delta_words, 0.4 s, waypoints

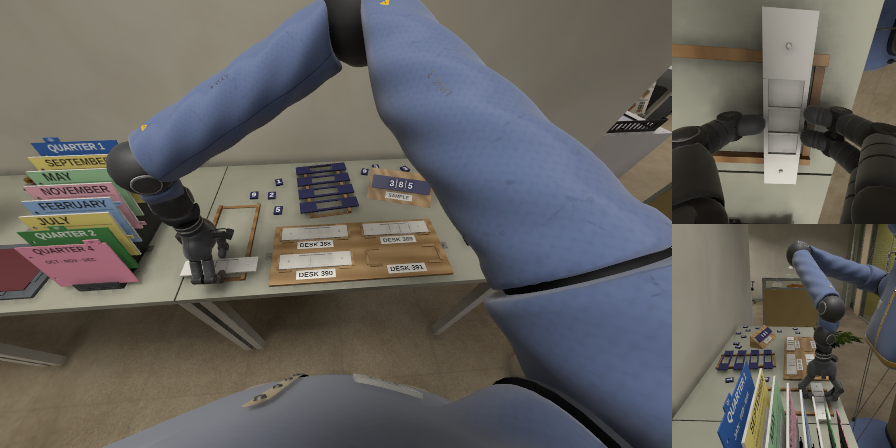R -342 587 333, -1 100 -1, 7 -1 -100, 41, tips 0 -33 159, 15 30 160, -15 31 160. Base. Head 1 50. Camera 606, 0 76 64, 100 0 0

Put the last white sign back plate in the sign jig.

R right 28 up 22 away 1 tipaway 0 close 15t500505498i500497499m500497499 B500500500
